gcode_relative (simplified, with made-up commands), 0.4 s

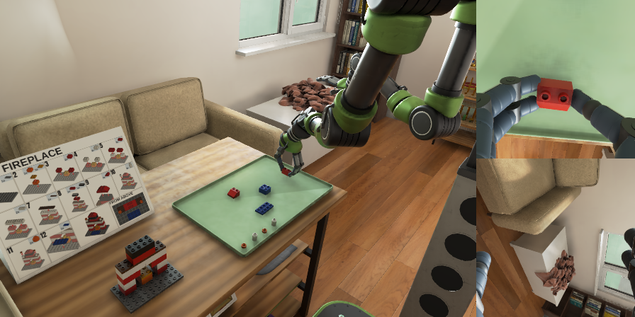R 538 -411 269, 84 -23 -50, 51 -4 86, 126, tips 0 -75 146, 12 74 147, -12 74 147. L 495 -126 51, 0 1 -100, 100 4 0, 25, tips 0 20 144, 12 -22 146, -12 -23 146. Base. Camera -146 858 751, 58 -64 -50, -72 -69 4

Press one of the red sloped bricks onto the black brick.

T2 G91 G1 X0.0 Y0.0 Z0.0 A0.0 B0.0 C0.0 S10.6
